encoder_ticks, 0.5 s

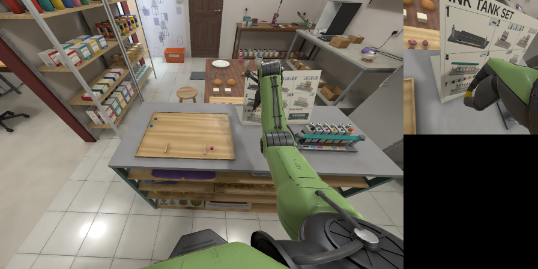R joints 55 26 67 -103 39, 637 -421 148, -7 18 -98, 53 -82 -19, 4, tips 15 33 124, 16 59 125, 6 44 66, -10 42 58. Torso joints 691. Base. Camera 127 -17 584, 65 -14 -75, -21 -98 0
2677,2342,2810,876,2491,4,15,33,124,16,59,125,6,44,66,-10,42,58,691,0,0,2048

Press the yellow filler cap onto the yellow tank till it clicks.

2671,2489,2768,848,2623,0,16,38,123,17,54,124,6,45,65,-10,42,58,691,0,0,2048
